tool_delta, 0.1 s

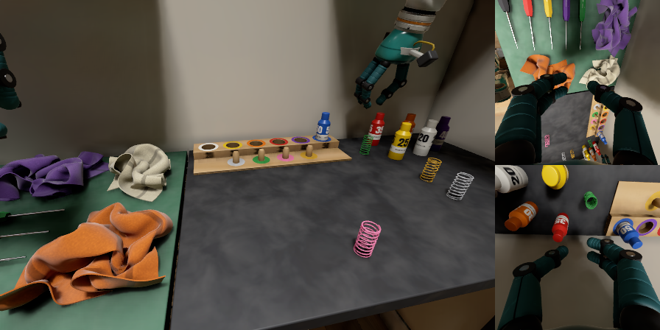R 305 112 538, -7 96 26, -96 0 -27, 28, tips 0 -23 145, 12 22 146, -12 22 146. L -239 50 201, -6 94 34, -17 -34 92, 30, tips 0 24 145, 12 -24 146, -12 -23 146. Base. Head -14 29. Camera 233, 0 48 88, 100 0 0

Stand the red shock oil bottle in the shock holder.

R504476505501500502501t500500500i500500500m500500500 L500500500500500500499t500500500i500500500m500500500 B500500500
